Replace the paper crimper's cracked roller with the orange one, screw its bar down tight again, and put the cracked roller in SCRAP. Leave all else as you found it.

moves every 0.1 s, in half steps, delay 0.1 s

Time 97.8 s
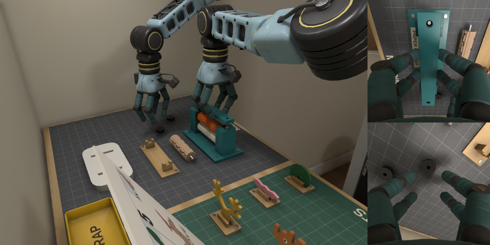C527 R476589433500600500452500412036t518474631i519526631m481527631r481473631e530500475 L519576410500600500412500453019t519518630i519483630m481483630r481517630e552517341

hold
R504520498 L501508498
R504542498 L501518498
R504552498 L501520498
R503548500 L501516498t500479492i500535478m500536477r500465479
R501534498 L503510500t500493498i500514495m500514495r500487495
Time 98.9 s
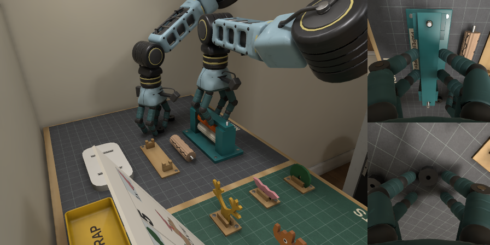C527 R476599433500600500452500412034t518475631i519525631m481526631r481474631e531505471 L519580410500600500412500453026t518521631i519479631m481479631r481521631e553518341

Rt500505500i500495500m500494500r500506500
Rt500503499i500495499m500495499r500505499
Rt500511496i500483494m500482494r500518494
Rt500518492i500472487m500473487r500527487
Ri500474488m500478489r500522489
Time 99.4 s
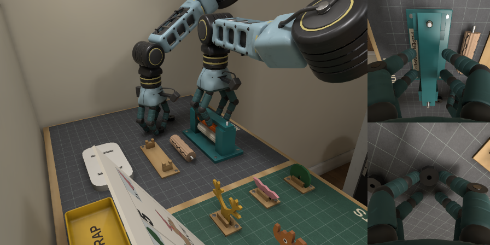C527 R476599433500600500452500412022t518482631i519520631m481515630r481486630e531505471 L519580410500600500412500453036t518526631i519474631m481474631r481526631e553518341

Rt500515495i500477491m500489495r500511495
R503494497t500511497i500482493m500495498r500505498 L501496498t500502500i500498500m500498500r500502500
R503478497t500510497i500484494m500497499r500503499 L501478498
R503456497500492500500t501508498i500486496m500499500r500502500 L503454497m500498500
R499424492500452500500t501507498i500489496m500501500r500499500e492460522 L507424482
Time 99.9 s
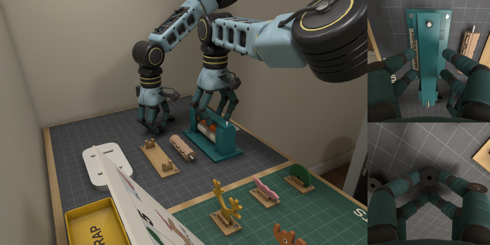C527 R476598433500600500452500412020t518482631i519519631m481506627r481494627e531505471 L519579410500600500412500453038t518527631i519473631m481473631r481527631e553518341

R502398481500404500500t500505498i500491497m500503501r500497501e487448523 L513406459
R515380466500366500500t500504499i500493498m500504502r500496502e488438527 L525416417
R538374448501348498500i500494499m500504502r500496502e493438528 L535436376
R570388428501342498500i500493498e493446521 L543458344
R601412412501340498500r500499500e494458511 L549470331
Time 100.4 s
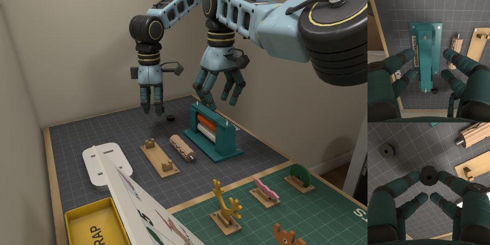C527 R477579428500600500511500401022t519482631i519520631m481510629r481490629e529495477 L521565400499600500412500453039t519528631i519473631m481472631r481528631e551516329

R626442401501340498500t500504499i500493498r500499500e494474501 L550476326
R640466400500338500500t500503499i500494498m500502500r500498500e490486484 L550478326
R647484401500338500500e487494471 L550478326e588478352
R652492405501338498500e482496459 L550478326e600464357
R652498410501340498500t500505499i500492498m500498500r500502500e479498447 L551480329
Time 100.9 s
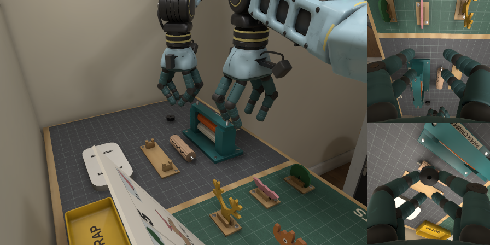C527 R500567410499600500593501464022t519482631i519520631m481513630r481488630e528489477 L530559367499600501412500453039t518528631i519473631m481472631r481528631e562515297

R647500419501340498500t500507498i500489496m500494498r500506498 L550482336
R625508440500340497500t500508498i500487496m500493498r500507498 L544484360
R597516461500348497500t500507498i501489497m500496499r500504499 L535486389
R561518483500388497500t500505498i501491497m500501500r500499500 L522490430
R531512494498436499500t500504499i501493498m500504501r500496501
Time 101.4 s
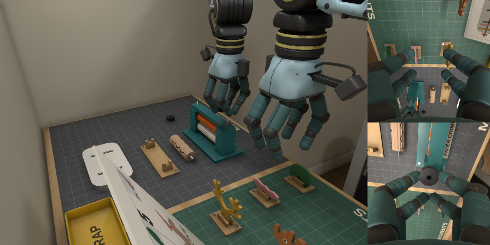C527 R526568395499600501574500567021t519482631i519520631m481508628r481493628e524489467 L539556336499600501412500453039t519528631i519473631m481472631r481528631e584504274

Rt500503499i501494498m500505501r500495501
Ri501495499m500505502
Ri501495499m500503501r500497501
Rt500505499i501492498m500498500r500501500
Rt500506498i501489497m500496498r500504499
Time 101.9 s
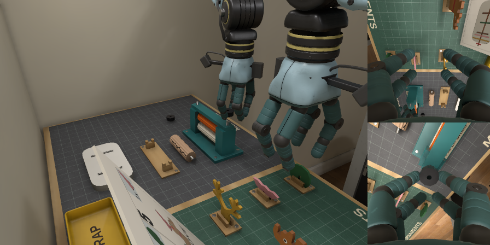C527 R530570394500600500553500585022t519482631i519520631m481513630r481488629e524489466 L540555332500600500412500453039t518528631i519473631m481472631r481528631e587501272

R502498501500500500500i501489496
Ri501491497m500498499r500502499
Rt500504499i501492498m500501501r500499501 L502498504
Ri501493498m500502501r500498501
Ri501493498
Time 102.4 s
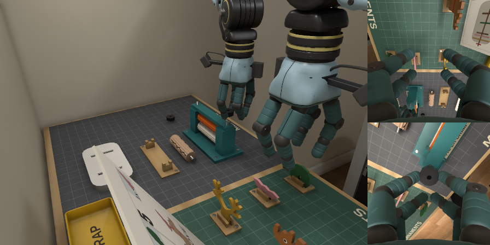C527 R530570394500600500553500585022t519482631i519520631m481510629r481491629e524489466 L540555332500600500412500453039t518528631i519473631m481472631r481528631e587501272

Rt500504499i501494498r500498500
Rt500503499i501495498m500502500r500497500
Ri501495499m500502501
Rt500504499i501494498m500501500r500499500
R503506503t500507498i501489497m500496499r500504499
R503516503i501487496m500494498r500506498
R502520504t500507498i501488496
Ri502489496m500498499r500502499
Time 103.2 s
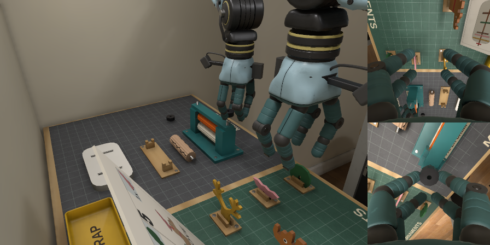C527 R530571394500600500553500585021t519482631i519520631m481510629r481490629e524490466 L540555332500600500412500453039t518528631i519473631m481472631r481528631e587501272

Rt500505499i502492498m500502501r500498501
Rt500504499i502493498m500504501r500496501
Rt500503499i502495499m500505502r500495502
Ri501496499m500505502
Ri501496499r500497501
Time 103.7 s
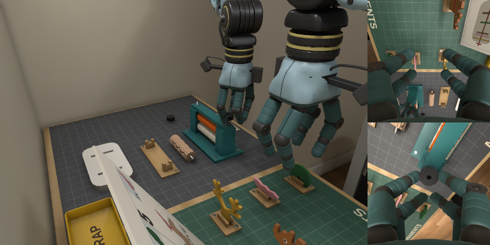C527 R530572394500600500553500585022t519481631i519520631m481511629r481489629e524491466 L540555332500600500412500453039t519528631i519473631m481472631r481528631e587501272

R502500501t500504499i501494498m500501500r500499500
Ri501492498m500498499r500501500
R500502503t500505499i501491498m500497499r500503500
Ri502491497m500497499r500503499
Ri502492497
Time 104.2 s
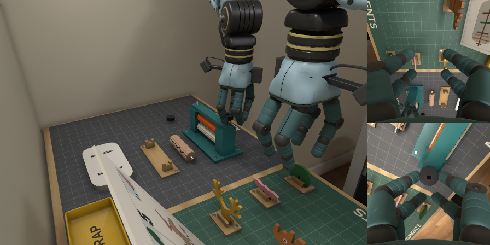C527 R530573394500600500553500585022t519481631i519520631m481512629r481489630e524491466 L540555332500600500412500453039t519528631i519473631m481472631r481528631e587501272

Rt500504499i502493498m500501500r500499500
Ri502495499m500502501r500498501
Rt500503499i502496499m500503501r500497501
Ri501496499m500503501r500497501
Rt500502499i501497499m500503501r500497501
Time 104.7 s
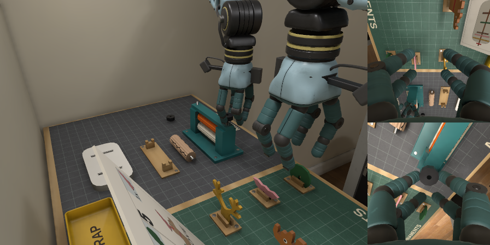C527 R529573394500600500553500585022t519481631i519520631m481513630r481488630e524491466 L540555332500600500412500453039t518528631i519473631m481472631r481528631e587501272

Ri501497499
R503500503t500503499i501495499m500501500r500499500
R503506503t500505499i501492498m500496499r500504499
R503510503t500507498i501489497m500494498r500506498
R502510501i501489497m500494498r500506498
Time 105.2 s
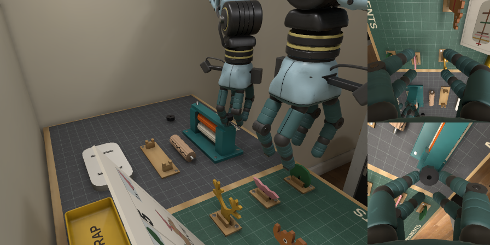C527 R530573395500600500553500585022t519482631i519520631m481513630r481487630e524491466 L540555332500600500412500453039t518528631i519473631m481472631r481528631e587501272

Rt500505498i501491497m500498499r500502499
Rt500504499i501493498m500501500r500499500
Rt500503499i501494498m500503501r500497501
Ri501495498m500504501r500496501
Rt500503499i501495498
Rt500504499i501494498m500501500r500499500
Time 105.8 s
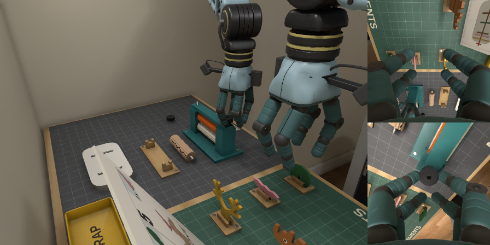C527 R530574395500600500553500585022t519482631i519520631m481512629r481488629e524492466 L540555332500600500412500453039t518528631i519473631m481472631r481528631e587501272

R502502501t500506498i501491497m500497499r500503499
R502504501500508500500t500507498i501488496m500494498r500506498
R497504495500548500500t500508498i501487496m500494498r500506498
R490502490500596500500i502488497e502516494
R483500489500632500500t500507498i502490497m500499500r500501500e504520495
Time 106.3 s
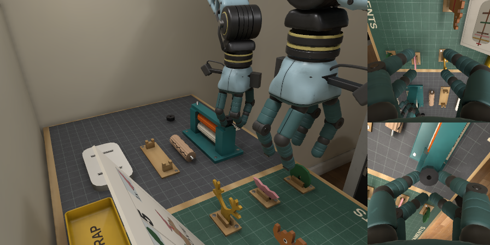C527 R529575394500600500563500578021t519482631i519519631m481508628r481492628e525492465 L540555332500600500412500453039t518528631i519473631m481472631r481528631e587501272

R481500492500650500500t500504499i502492498m500503501r500497501
R478500495500658500500i502493498m500504502r500496502
R477500499500660500500t500503500i502494499m500505502r500495502
R476500506500660500500t500502499i502495498m500504501r500496501
R478500511500660500500i501496499m500504501r500496501
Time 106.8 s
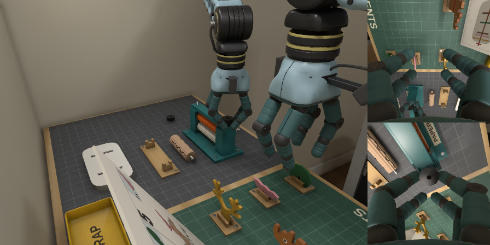C527 R525575392500600500599500486022t518481632i519520631m481512630r481489630e526497465 L540555332500600500412500453039t518528631i519473631m481472631r481528631e587501272

R482502516500660500500i501497499e513522519
R483500520500660500500i501496499m500501500r500499500
R488500524500660500500t500507498i501491497m500496498r500504498
R494500526500660500500t500509497i501487496m500492497r500509497
R501500527502662501500t500510497i501487496m500491497r500509497
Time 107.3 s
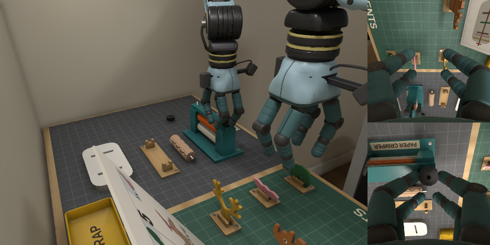C527 R521575396500600500533500406021t518481631i519519631m481513629r481488629e529502469 L540555332500600500412500453039t518528631i519473631m481472631r481528631e587501272

R505500525502662501500i501487496e521524525
R511500525500662500500t500508497i501488496m500498499r500501499e522524526
R515500523500660500500t500506498i501491497m500502500r500498500e524526525
R519500518500660500500t500505499i501493498m500504501r500496501e525530520
R523500513500660500500t500504499i501494498m500504502r500496502e526532516
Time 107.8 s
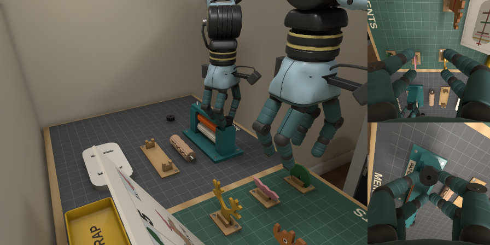C527 R522575401500600500430500428021t518482631i519519631m481508628r481492628e533507475 L540555332500600500412500453039t518528631i519473631m481472631r481528631e587501272

R525500510500660500500t501506499i501492498m500502501r500499501e527534512
R527500505500660500500t501507498i501491497m500499500e528536507
R527500499500662500500t500506498i501492497e527538499
R525500492500662500500i501493498m500501500r500499500
R523500488500662500500t500504499i501494499m500502501r500498501
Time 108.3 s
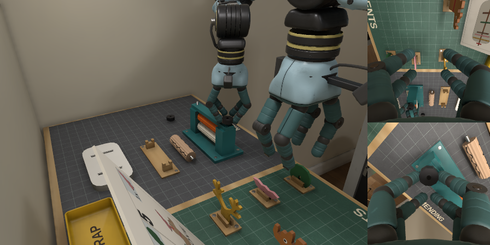C527 R527575402500600500404500529021t518481631i519519631m481510629r481491629e539514477 L540555332500600500412500453039t519528631i519473631m481472631r481528631e587501272

R520500483500660500500i501495499m500503501 L502500501
R517500480500660500500t501505499i501493498m500501500r500499500e529546475
R511500478500654500500t500504499i501495499
R507500482500618500500t500501500i500498500m500499500e531542471
Rt500499500i500501500m500501500r500499500e531536479
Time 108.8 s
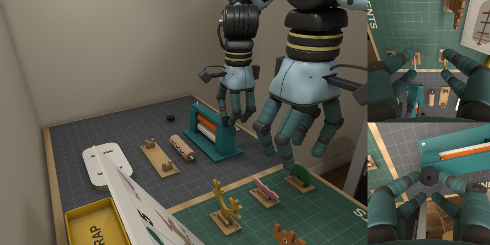C527 R530575398500600500481500598022t518481631i519520631m481512629r481489629e545523474 L540555332500600500412500453039t519528631i519473631m481472631r481528631e587501272

R500500503500490500500t500496500i500503500m500503500r500497500
R500500516502422501500t500494499i500505499m500505500r500495500
R495500522502374501500t500495500i500505499m500509501r500491501
R491500524500350500500t500498500i500501500m500508502r500491502
R485500521500342500500m500507501
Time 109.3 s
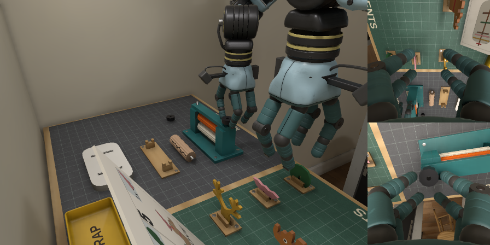C527 R530575399500600500456500590033t518476631i519525631m481518630r481483630e546525473 L540555332500600500412500453039t518528631i519473631m481472631r481528631e587501272

R482498519500340500500m500504501r500495501e465450520
R479498513500340500500i500499500
R476498506500340500500
R476500501500340500500m500501500
R477500496500340500500
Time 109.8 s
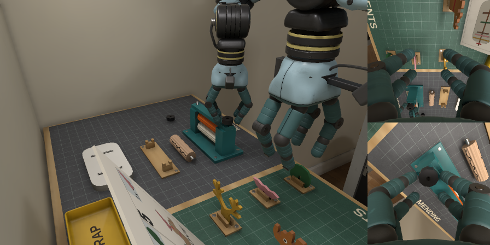C527 R526575402500600500400500502031t518476631i519524631m481523631r481477631e540516477 L540555332500600500412500453039t518528631i519473631m481472631r481528631e587501272

R478498492500340500500
R480498486500340500500e468464482
R486498483500340500500e468464479
R491498480500340500500e471466476
R495498478500340500500e473470473
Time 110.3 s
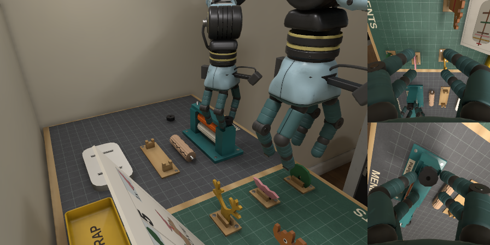C527 R522575399500600500452500412031t518476631i519524631m481523631r481477631e534509474 L540555332500600500412500453039t518528631i519473631m481472631r481528631e587501272

R499498476500340500500e476472472
R506500477500340500500e477474471
R511498478500340500500
R515498482500340500500
R520498485500340500500
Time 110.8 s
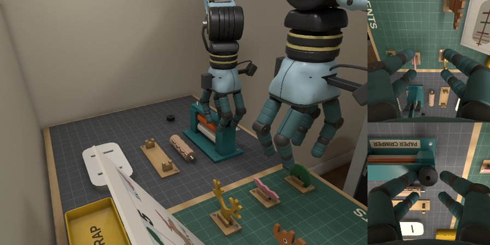C527 R522575394500600500557500418031t518476631i519524631m481523631r481477631e529504469 L540555332500600500412500453039t518528631i519473631m481472631r481528631e587501272

R525500489500340500500
R526500493500340500500
R527500499500340500500e486468489
R527498505500340500500
R525498510500340500500
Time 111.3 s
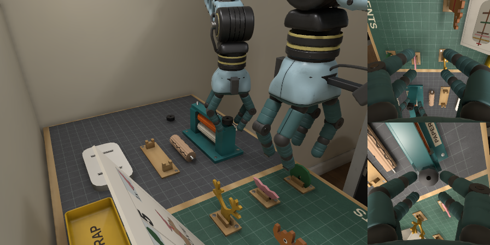C527 R526576392500600500599500513031t518476631i519524631m481523631r481477631e527499466 L540555332500600500412500453039t518528631i519473631m481472631r481528631e587501272

R521498515500346500500t501505500i500495500m500496500r500505500
R517500514500382500500
R510500510500424500500t500505500i500495500m500496500r500505500
R506500505500462500500t500501500i500498500m500499500r500501500
Rt500509496i500485494m500486495r500514495
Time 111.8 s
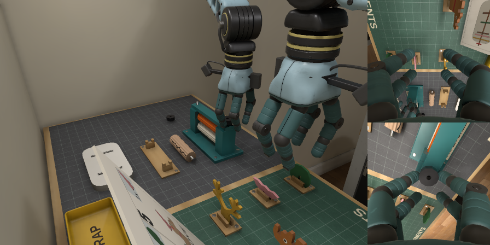C527 R530575394500600500556500583024t519480631i519520632m481520631r481481631e525494466 L540555332500600500412500453039t518528631i519473631m481472631r481528631e587501272

Rt500518492i500472486m500474488r500526487
Rt500521490i500467482m500471484r500529484
Rt500518492i500470485m500483491r500517490
Rt500517493i500471487m500487494r500513494
Rt500516494i500473488m500489495r500511495
Rt500515495i500475489m500490496r500510496
R503496503t500514495i500476490m500492496r500508496
Rt500513496i500478491m500493497r500507497
Rt500512496i500480492m500495498r500505498
R502496501t500511497i500482494m500497499r500503499
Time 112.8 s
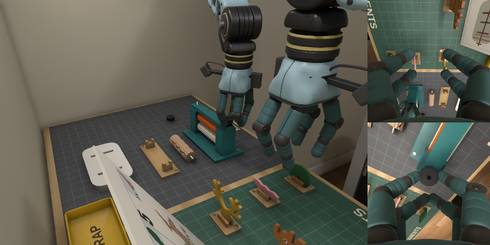C527 R530576395500600500553500585020t519482630i519519631m481506627r481494627e525493466 L540555332500600500412500453039t518528631i519473631m481472631r481528631e587501272

Rt500510497i500484494m500498499r500502499
Rt500509498i500485495m500499500r500501500
Rt500507498i500487496m500502501r500499501
Rt500506498i500489496m500503501r500497501
R498498499500526500500t500504499i500492498m500506502r500495502
R494496492500572500500t500503499i500494498m500506502r500494502
R488496490500616500500m500506502r500494502
R483496489500644500500m500503501r500497501e505522497
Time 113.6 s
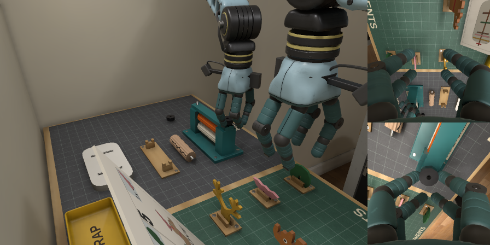C527 R529575394500600500563500577022t519481631i519519631m481512629r481490629e525494466 L540555332500600500412500453039t518528631i519473631m481472631r481528631e587501272

R479496493500654500500t500505498i500491497m500499499r500501499
R477498496500658500500t500507498i500488496m500495498r500504498
R476498504500660500500t500508498i500487496m500494498r500506498
R478498508502660501500t500509497i500485495m500493498r500506498
R479498513502660501500i500486495m500496499
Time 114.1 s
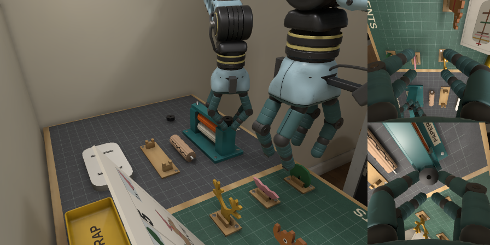C527 R525575392501600500599499486021t519482631i519519631m481511628r481490628e527499466 L540555332500600500412500453039t519528631i519473631m481472631r481528631e587501272

R482498519502660501500t500507498i500488496m500500499r500500499e513520516
R487498523500662500500t500505498i500491497m500504501r500497501
R492498525500662500500t500504499i500493498m500506502r500495502
R497498526500660500500t500504499r500495502
R501498527500660500500t500506498i500491497m500501501r500499501
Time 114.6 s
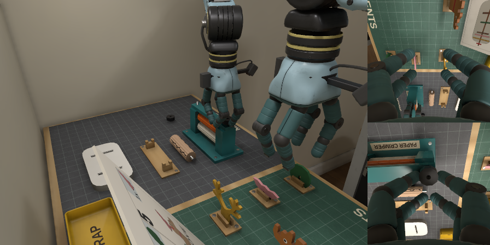C527 R521575396500600500532500405021t518481631i519519631m481511628r481491628e530504470 L540555332500600500412500453039t518528631i519473631m481472631r481528631e587501272

R507498526500660500500i500490497m500498500r500501500
R514498524500660500500t500507498i500490496m500497499r500502499e524524525
R519498521500660500500m500498499
R523498516500660500500i500490497m500500499
R524498512500662500500t500505498i500491497m500501500r500499500
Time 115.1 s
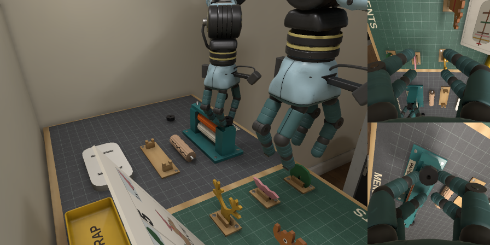C527 R522575400500600500431500428021t518481631i519519631m481511629r481490628e535510475 L540555332500600500412500453039t519528631i519473631m481472631r481528631e587501272

R526498506500662500500
R527498502500662500500t501506498i499490497e527536502
R527498496500660500500t501508498i499488496m500498499r500503499e527536496
R525498489500660500500t501510497i499485495m500495498r500505498
R523498485500660500500i499485494r500505498
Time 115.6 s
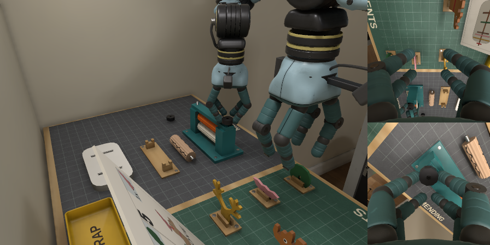C527 R527575402500600500404500529021t519481631i519519631m481511628r481490628e541517477 L540555332500600500412500453039t519528631i519473631m481472631r481528631e587501272

R518498481500660500500t500509497i499486495m500497499r500503499
R513498477500660500500t500508498i499488496m500500501r500500501e533546470
R509498479500638500500t500504499i500494498m500501500r500499500
R504498485500598500500t501500500i500499500m500500499r500500499
R503498497499530502500t500498500i500502500m500502500r500498500
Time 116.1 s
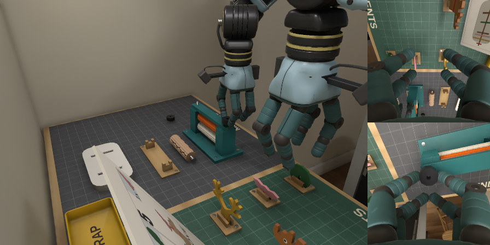C527 R530575398501600500480500598021t519481631i519519631m481508628r481493628e547526472 L540555332500600500412500453039t518528631i519473631m481472631r481528631e587501272

R500498510500454503500t500496500i500504500m500504500r500496500
R498498519500394503500t500495500i500504500m500509502r500490502
R494498523500360500500t500497500m500511503r500489503
R489500522500346500500m500510503r500489503
R483500520500342500500i500500499m500507502e465452520
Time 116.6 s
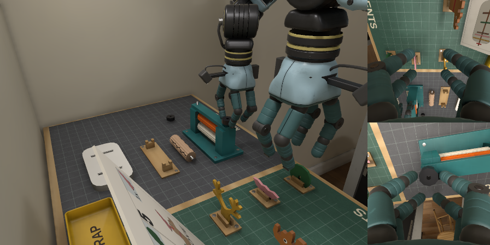C527 R530575399500600500456500590031t519476631i519524632m481515629r481485629e546524474 L540555332500600500412500453039t518528631i519473631m481472631r481528631e587501272

R480500515500340500500m500505501r500495501e464452515
R478498511500340500500m500503501r500497501e464452509
R478498505500340500500
R476498501500340500500
R477498494500340500500
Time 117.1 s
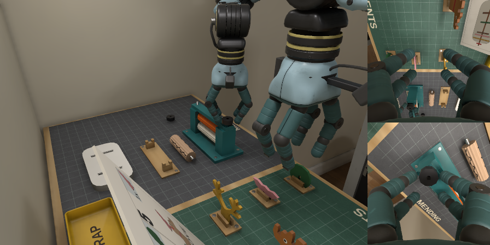C527 R526575402500600500400500503031t519476631i519523631m481523631r481477631e539515477 L540555332500600500412500453039t519528631i519473631m481472631r481528631e587501272

R479498488500340500500
R484500484500340500500
R487500481500340500500e471466476
R492498478500340500500e470466473
R496498476500340500500e473468470
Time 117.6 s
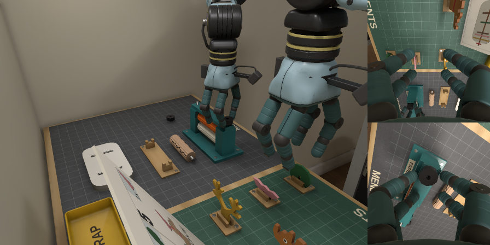C527 R522575399500600500452500412031t519476631i519523631m481523631r481477631e534509474 L540555332500600500412500453039t519528631i519473631m481472631r481528631e587501272

R502498476500340500500e476472472
R509498476500340500500e479474472
R515498479500340500500e480474473
R520498483500340500500e482474478
R521500487499340502500e484474482
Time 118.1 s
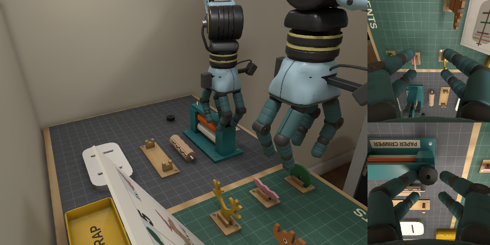C527 R522575394500600500556500417031t519476631i519523631m481523631r481477631e529503469 L540555332500600500412500453039t519528631i519473631m481472631r481528631e587501272

R525500492500338500500
R525500498500340500500
R527498502500340500500
R528498507500340500500
R525498513500340500500
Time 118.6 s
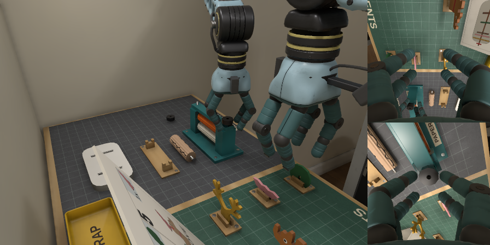C527 R526575392500600500599500513031t519476631i519523631m481523631r481477631e526498466 L540555332500600500412500453039t518528631i519473631m481472631r481528631e587501272

R521500515500362500500t500506500i500496500m500495500r500505500e492470501
R513500513500402500500
R506500508500444500500t500506500i500496500m500495500r500505500
R503498505t500501500m500499500r500501500
Rt500508497i500489497m500490496r500510496
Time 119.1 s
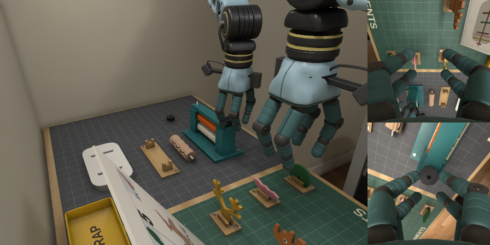C527 R529575394500600500556500583024t519481632i519521631m481519631r481481631e525493466 L540555332500600500412500453039t518528631i519473631m481472631r481528631e587501272

Rt500514494i500479492m500480492r500520492
Rt500516493i500478490m500479490r500521490
Rt500515494i500479491m500486494r500513494
Rt499512495i500483493m500495498r500505498
Rt499511497i500485495m500498500r500502500
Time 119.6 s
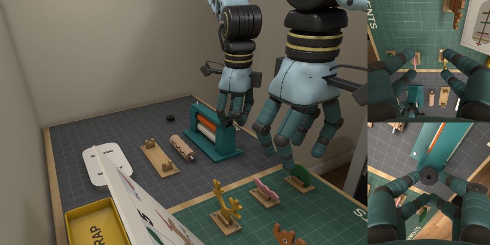C527 R530575395500600500553500585020t519482631i519519631m481506626r481494626e525493466 L540555332500600500412500453039t518528631i519473631m481472631r481528631e587501272

R502498501500508500500t500509497i500487496m500499500r500500501
R497498495500548500500i500488496m500500501
R492498491500596500500t500508498i500490497m500501501r500499501
R486498489500632500500t500507498i500492498m500503501r500497501
R480498489499650502500t500506498i500493498m500504501r500496501
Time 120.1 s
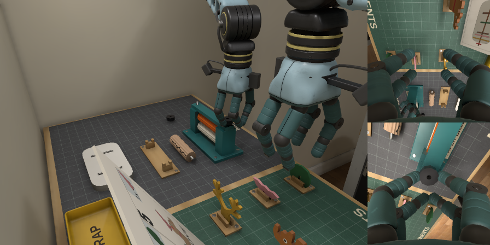C527 R529575394500600500569499572021t519482631i519519631m481508628r481493628e525494466 L540555332500600500412500453039t519528631i519473631m481472631r481528631e587501272

R478500495500658500500t500505499i500495499m500505502r500495502
R477500499500660500500t500504499m500505501r500495501e511526506
R478500505500660500500m500503501r500497501e511522509
R478500511500660500500
R482500516500660500500t500505499i500493498m500499500r500501500
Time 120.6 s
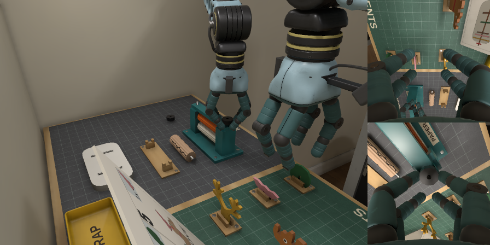C527 R524575393501600500597500475022t518481631i519520631m481513630r481487630e527500466 L540555332500600500412500453039t519528631i519473631m481472631r481528631e587501272

R483500520500662500500t500507498i500492497m500497499r500503499
R489498522502662501500
R492500525502660501500t500506498m500498499r500502499
R500500526502660501500i500494498m500501500r500499500e521524525
R505500525500660500500t500505498e521522528
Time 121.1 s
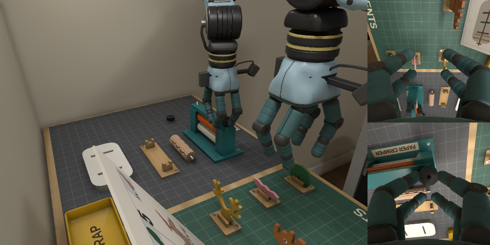C527 R521575396500600500522500402021t518482631i519519631m481511629r481489629e531505471 L540555332500600500412500453039t519528631i519473631m481472631r481528631e587501272

R511498525500660500500
R515498523500660500500t500506498i499492498m500499500r500501500
R519498518500662500500t501508498i499489497m500496499r500504499
R523500513500662500500t501510497i499486496m500493498r500507498
R525500510500662500500i499487496m500495498r500505498e528534510
